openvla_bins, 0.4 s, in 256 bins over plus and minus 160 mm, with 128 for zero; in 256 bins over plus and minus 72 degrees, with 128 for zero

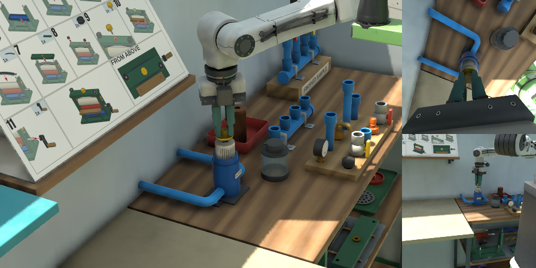R 50 -11 1475, 6 88 46, 99 -11 8, 16. Base. Camera 849, -5 -88 -47

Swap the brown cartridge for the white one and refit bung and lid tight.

128 134 131 128 128 128 2 128 128 128
